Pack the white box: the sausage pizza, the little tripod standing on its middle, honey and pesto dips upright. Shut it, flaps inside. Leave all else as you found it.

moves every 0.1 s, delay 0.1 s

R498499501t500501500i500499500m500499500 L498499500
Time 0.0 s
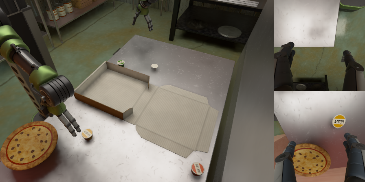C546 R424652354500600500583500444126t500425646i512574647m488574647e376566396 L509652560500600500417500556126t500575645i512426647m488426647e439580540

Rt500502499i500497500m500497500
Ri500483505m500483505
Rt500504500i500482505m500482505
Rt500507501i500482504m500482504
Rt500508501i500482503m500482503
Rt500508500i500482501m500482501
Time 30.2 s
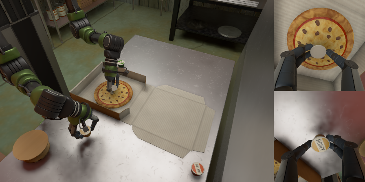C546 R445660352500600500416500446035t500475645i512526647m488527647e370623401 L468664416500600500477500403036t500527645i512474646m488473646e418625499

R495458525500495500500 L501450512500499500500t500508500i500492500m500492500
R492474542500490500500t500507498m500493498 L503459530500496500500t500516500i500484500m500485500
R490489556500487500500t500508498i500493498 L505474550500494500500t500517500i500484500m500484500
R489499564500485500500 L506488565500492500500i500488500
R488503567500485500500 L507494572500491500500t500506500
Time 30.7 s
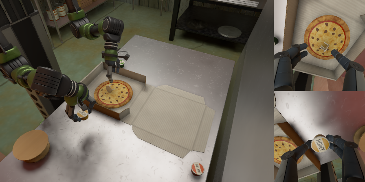C546 R443650368500600500424500435034t500475645i512525646m488526646e366626408 L470649429500600499483499401071t500545645i512457646m488457647e416626504

R489504567500485500500 L507497573501490500500
R489505567501485500500 L507498573501491500500
R488505566501485501500 L507499572501491500500
R488505566501485501500 L507500572501491500500
R488505566500485500500 L507509568501491500500
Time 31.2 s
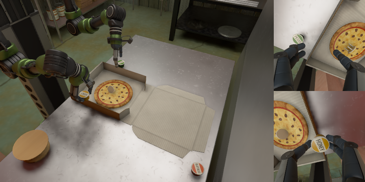C546 R438652396500600500440500420034t500475645i512525646m488526646e356628419 L473648460500600499497499400075t500547645i512455646m488455646e406629517

R488508563500485500500 L506518561501492500500
R490521551501488500500 L503528542
R493534536501492500500 L501531523501497500500
R496540519501495500500 L500524508
R498537508
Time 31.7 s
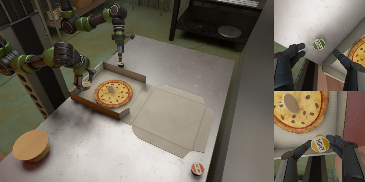C546 R435662416500600499453499412034t500475645i512525646m488526646e347629423 L475658476500600500504500400075t500547645i512455646m488455646e397629521

R498529502
R499521500
R499512500
R499506500
hold
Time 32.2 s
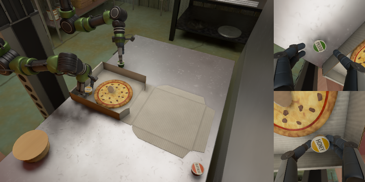C546 R435670417500600500454500411034t500475645i512525646m488526646e345629424 L475659476500600500504500400075t500547645i512455646m488455646e397629521

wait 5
L499499500
hold
hold
R499499500t500504499i500497499m500497499 L498508500t500494500i500506500m500505500
R499498500t500499500i500499500m500499500 L498517500
Rt500498500i500501500m500501500 L497524500m500505500
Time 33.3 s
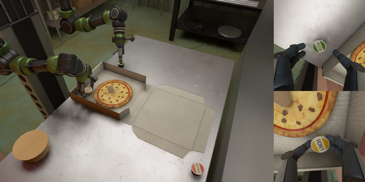C546 R435670417500600500454500411035t500474645i512526646m488527646e345629424 L475661476500600500504500400067t500543645i512458646m488458646e396629522

R499496500t500497500i500503500m500503500 L498525500t500495500i500505500m500505500
R499490500t500497500i500504500m500504500 L498524500t500495500i500505500m500505500
R499482500t500492500i500508500m500508500 L498521500t500495500i500505500m500505500
R499474500t500491500i500509500m500508500 L498514501t500495500i500505500m500505500
R499470500 L499506501t500495500i500505500m500505500
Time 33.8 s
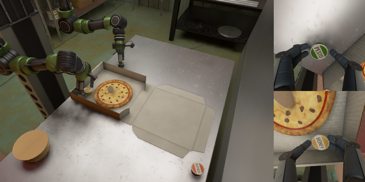C546 R435666416500600500454500411051t500466645i512533646m488534647e346629424 L475671476500600500504500400054t500536645i512465646m488464646e394629523

R499470500 Lt500495500i500505500m500505500
R499474500 Lt500496500i500505500m500505500
R499483501 Lt500495500i500505500m500505500
R499491501 Lt500496500i500505500m500505500
Lt500496500i500504500m500505500
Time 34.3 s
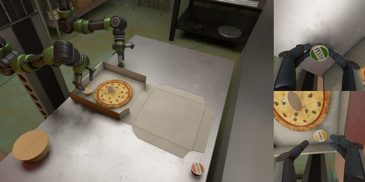C546 R435656416500600500454500411057t500463645i512537646m488537647e348629423 L475671476500600500504500400040t500529645i512472646m488471647e394629523

Lt500496500i500504500m500505500
Lt500501500i500504500m500505500
Lt500499500i500500501m500501500
R499498500 L499498500t500496499i500502499m500502499
R499492500e500493500 L499493500t500491498i500503499m500504499e500493500
